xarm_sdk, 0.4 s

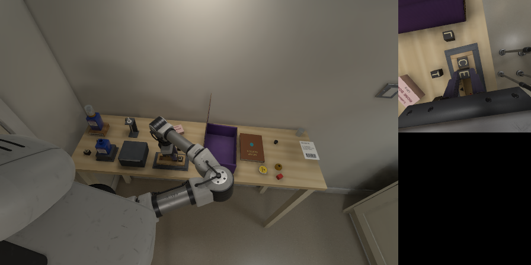R 646 -67 65, 5 -25 -97, -98 -21 0, 25. Base. Camera 138 -285 927, 62 13 -78, 27 -96 6
arm.set_servo_cartesian([645.6, -67.4, 65.0, 179.8, -15.1, -77.9])
arm.set_gripper_position(192)
base.move(0.0, 0.0, 0.0)

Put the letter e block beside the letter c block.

arm.set_servo_cartesian([646.7, -68.2, 60.8, 179.9, -15.1, -77.9])
arm.set_gripper_position(0)
base.move(0.0, -0.1, 0.0)
